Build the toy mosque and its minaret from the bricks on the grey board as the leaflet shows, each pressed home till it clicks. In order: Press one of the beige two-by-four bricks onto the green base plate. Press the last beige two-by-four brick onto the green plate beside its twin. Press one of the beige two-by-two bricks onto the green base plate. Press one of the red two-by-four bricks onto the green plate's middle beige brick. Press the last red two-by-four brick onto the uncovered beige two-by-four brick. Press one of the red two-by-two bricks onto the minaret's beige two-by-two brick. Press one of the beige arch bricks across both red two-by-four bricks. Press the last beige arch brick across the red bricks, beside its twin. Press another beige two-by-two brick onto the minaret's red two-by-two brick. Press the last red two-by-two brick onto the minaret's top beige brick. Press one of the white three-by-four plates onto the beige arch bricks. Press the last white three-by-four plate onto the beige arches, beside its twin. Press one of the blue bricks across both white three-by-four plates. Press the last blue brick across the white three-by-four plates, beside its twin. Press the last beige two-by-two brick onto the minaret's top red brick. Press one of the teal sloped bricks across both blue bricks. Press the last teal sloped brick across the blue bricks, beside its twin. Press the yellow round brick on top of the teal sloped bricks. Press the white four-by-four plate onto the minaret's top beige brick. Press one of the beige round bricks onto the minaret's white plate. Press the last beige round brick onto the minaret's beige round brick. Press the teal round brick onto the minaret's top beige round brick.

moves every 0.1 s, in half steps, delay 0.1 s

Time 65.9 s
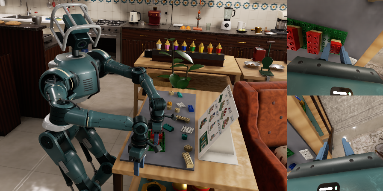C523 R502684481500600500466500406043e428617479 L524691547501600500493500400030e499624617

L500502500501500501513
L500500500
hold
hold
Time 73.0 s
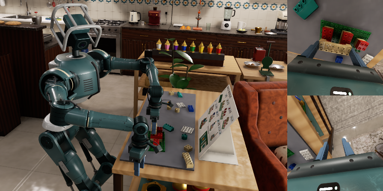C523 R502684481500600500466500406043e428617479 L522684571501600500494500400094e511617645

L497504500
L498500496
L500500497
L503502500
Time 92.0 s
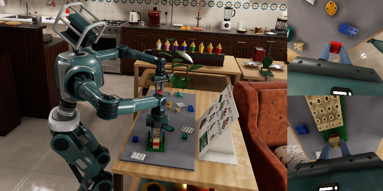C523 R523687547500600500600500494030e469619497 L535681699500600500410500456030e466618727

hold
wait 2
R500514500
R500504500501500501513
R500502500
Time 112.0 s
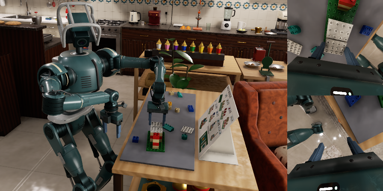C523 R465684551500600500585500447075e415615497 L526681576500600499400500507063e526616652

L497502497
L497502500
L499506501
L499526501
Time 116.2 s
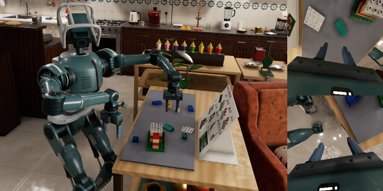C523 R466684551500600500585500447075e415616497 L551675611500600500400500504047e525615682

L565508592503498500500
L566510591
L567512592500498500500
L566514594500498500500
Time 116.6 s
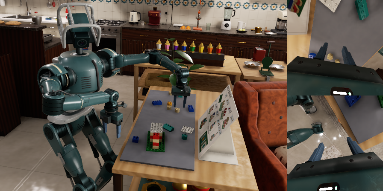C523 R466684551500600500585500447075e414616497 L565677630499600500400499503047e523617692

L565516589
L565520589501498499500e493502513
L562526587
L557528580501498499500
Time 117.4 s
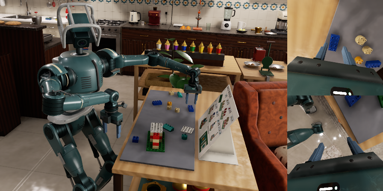C523 R466684551500600500585500447075e415616497 L588687663499600500400499501047e521621696

hold
hold
hold
L499520499
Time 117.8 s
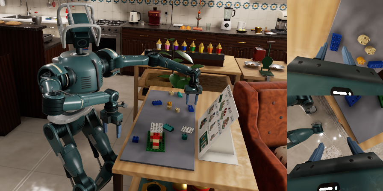C523 R466684551500600500585500447075e415616497 L589688664499600500400499501047e521622696

L500538497
L501542499
L500534500
L500518500
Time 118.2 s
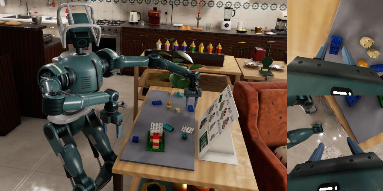C523 R466684551500600500585500447075e415616497 L589694664499600500400499501047e522624695

L500506500
hold
L500500500500500500473
hold
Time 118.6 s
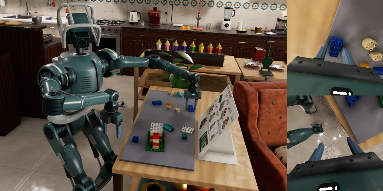C523 R466684551500600500585500447075e415616497 L589696664499600500400499501047e522625694

hold
hold
L497496497
L489478482
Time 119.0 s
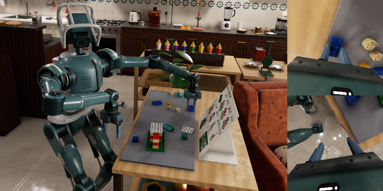C523 R466684551500600500585500447075e415616497 L589696664499600500400499501030e522625694

L476458464
L462452441
L452458423500502500500
L446468414
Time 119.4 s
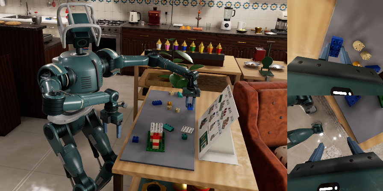C523 R466684551500600500585500447075e415616497 L584689656500600500400500501030e521622696

L444474413
L443476412499502501500e509482476
L445478412
L445482412500502500500
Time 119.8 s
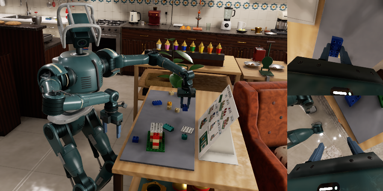C523 R466684551500600500585500447075e415616497 L572683638500600500400500502030e522619693

L443484412500502500500
L441484410
L442484409499502501500
L444488410
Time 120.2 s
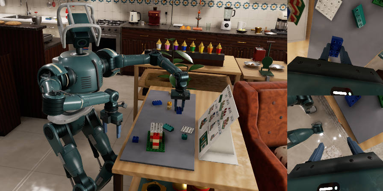C523 R466684551500600500585500447075e415616497 L560679619500600500400500503030e525617685

L445488412500502500500
L444490410500502500500e506486432
L444490410
L442490409500502500500
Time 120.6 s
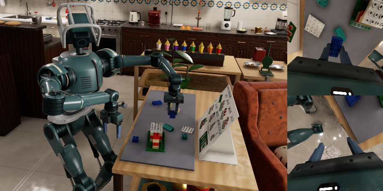C523 R466684551500600500585500447075e415616497 L548677599500600500400500505030e527615671

L441492410
L446496414499502501500
L450498421
L461502437
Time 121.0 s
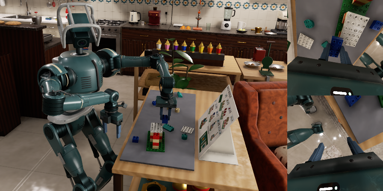C523 R466684551500600500585500447075e415616497 L536675580499600501400499506030e526614654

L471504454
L486502477
hold
L500500500
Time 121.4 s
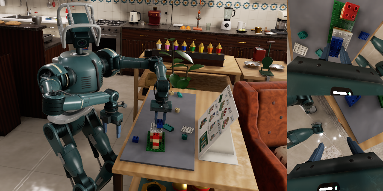C523 R466684551500600500585500447075e415616497 L529676570499600500400499506030e524615645

L500500500
L500502500
L500512500500502497500
L501520499
L503516500501502499500
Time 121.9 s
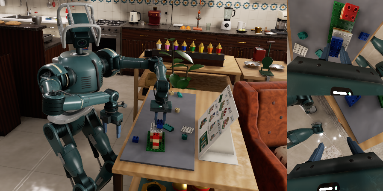C523 R466684551500600500585500447075e415616497 L529676570500600500400500507030e524615645

L506506503
L502502504
L499500504
L499500501
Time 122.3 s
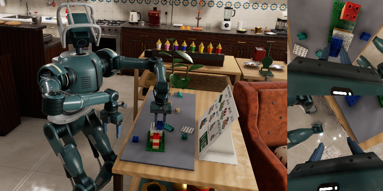C523 R465684551500600500585500447075e415616497 L529678570500600501400500507030e524616644

L500504497
L500524497
L501542499
L501544499
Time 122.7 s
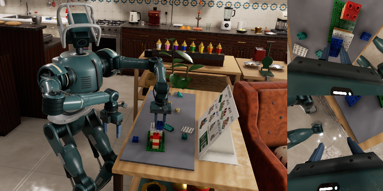C523 R465684551500600500585500447075e415616497 L529678570501600501400501507030e524616644

L500540500
hold
hold
L500520500
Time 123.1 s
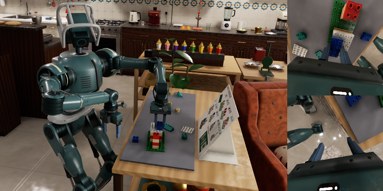C523 R465684551500600500585500447075e415616497 L529679570501600500400501507030e524617644

L500504500500500500513
L500502500
hold
L500496500
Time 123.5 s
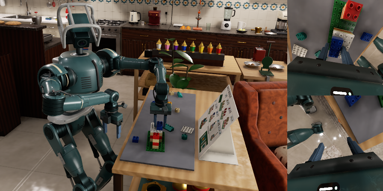C523 R466684551500600500585500447075e415616497 L530679570501600501400501507043e524617645

L500492500
L501464501
L500440511
L501452550500496500500
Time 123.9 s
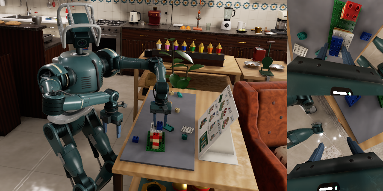C523 R466684551500600500585500447075e415616497 L530676570501600500400501507043e524615645

L502482592499490501535
L505500616499488501500e515492614
L502504616501488501500e505492613
L499506616501490501500
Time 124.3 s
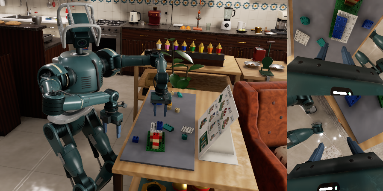C523 R466684551500600500585500447075e415616497 L530670587501600499400501502043e527611662

L502508616501490501500
L503510617500488500500
L503510615500488500500
L502512613501488501500
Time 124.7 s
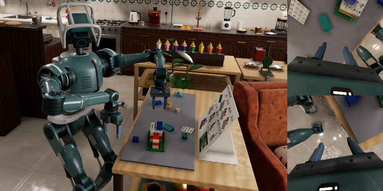C523 R466684551500600500585500447075e414616497 L530672611501600500400500494059e524612687

L503512615501488501500
L502514616501488501500
L502514613501490501500
L502516613501490501500
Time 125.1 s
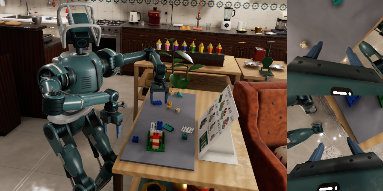C523 R466684551500600500585500447075e414616497 L531674636500600499401500485078e514616710

L503518612501488499500
L503522612501488499500
L503524609501490501500
L503528606501490501500
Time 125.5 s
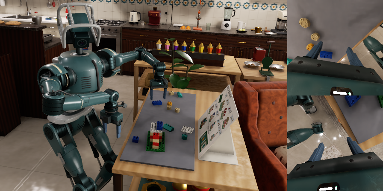C523 R466684551500600500585500447075e414616497 L532678661500600500403500476078e497620728

L504534596500490500500e425514540
L502538572500492500500e449512526
L502536545e472506512
L499522521503498500500e487504505
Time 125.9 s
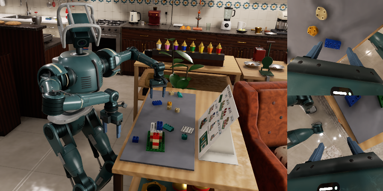C523 R466684551500600500585500447075e415616497 L532685681500600499405499470078e482623737

hold
hold
hold
L503520500
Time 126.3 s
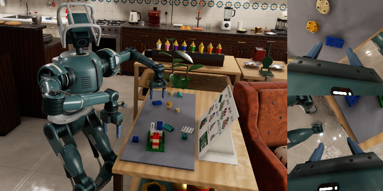C523 R466684551500600500585500447075e415616497 L532688683500600500405500469078e481624738

L503540500
L503544500
L501534499
L500518500
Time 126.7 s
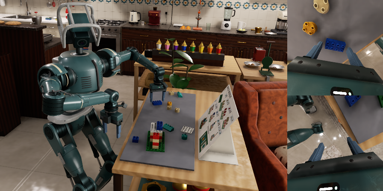C523 R466684551500600500585500447075e415616497 L532695683500600501405500469078e482623737

hold
L500500500
L500500500499500501474
hold
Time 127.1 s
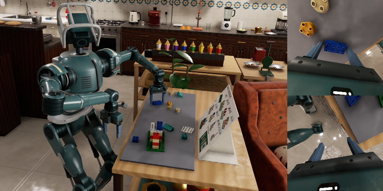C523 R466684551500600500585500447075e415616497 L532697683500600501405500469078e483623737

L500500500
hold
L498496496
L498474479501494499500
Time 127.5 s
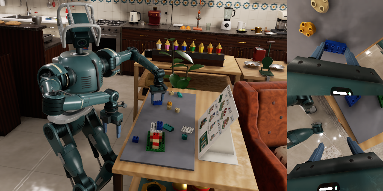C523 R466684551500600500585500447075e415616497 L532697683499600500405499469062e483623737

L495450458501488499500
L491444430500480500500
L489450408499472501500
L490460396500468500500
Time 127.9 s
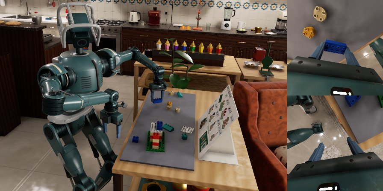C523 R466684551500600500585500447075e415616497 L531689675500600500408500461062e487622734

L487466390500468500500
L487472390500466500500
L487474390499466501500e576476420
L487478390499466501500
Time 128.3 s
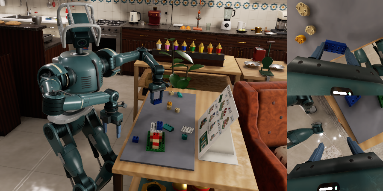C523 R466684551500600500585500447075e415616497 L529681652500600500420500440062e504619722

L488478391500466500500
L487480390500466500500
L487482390499466499500
L488484389499466499500
